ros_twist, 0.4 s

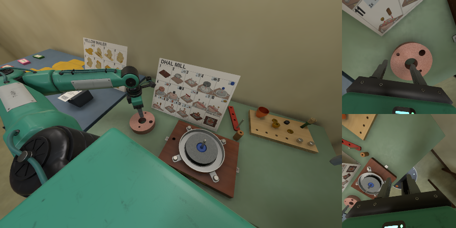R 368 -230 301, 0 0 -100, -49 -87 0, 44. L 377 423 73, 0 0 -100, -63 -77 0, 64. Base. Camera 117 44 547, 54 36 -76, 56 -83 0

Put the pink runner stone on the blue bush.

right_twist: {linear: {x: 0.001, y: 0.000, z: 0.000}, angular: {x: 0.00, y: 0.00, z: 0.00}}
right_gripper: {position: 0.044}
left_twist: {linear: {x: -0.003, y: 0.006, z: -0.003}, angular: {x: 0.00, y: 0.00, z: 0.00}}
left_gripper: {position: 0.064}
cmd_vel: {linear: {x: 0.000, y: 0.000}, angular: {z: 0.000}}
